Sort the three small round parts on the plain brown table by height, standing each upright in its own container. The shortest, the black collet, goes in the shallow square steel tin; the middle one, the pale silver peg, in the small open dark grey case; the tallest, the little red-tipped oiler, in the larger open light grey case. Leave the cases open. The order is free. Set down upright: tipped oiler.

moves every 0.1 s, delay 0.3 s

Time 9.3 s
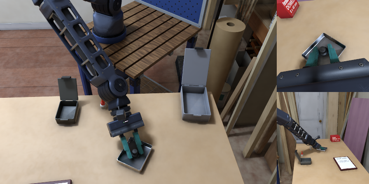C546 R497674346532561427408500460050e412558459

hold
R498491504
R496482508
R492473518
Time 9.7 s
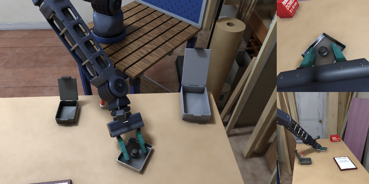C546 R497674346532561427408500460050e412558459

R487472527501501500500
R480474540501503500500
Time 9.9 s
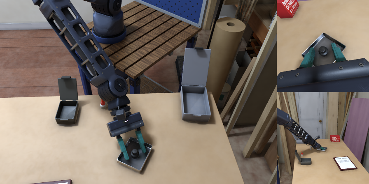C546 R496672347532561427408500460050e412556461

R475477549501505501500
R472481555502506501500
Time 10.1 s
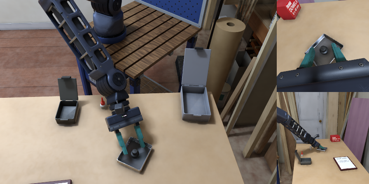C546 R495667351532561427408500460050e412551466

R471483557502507501500
R469486559502508501500e497465551
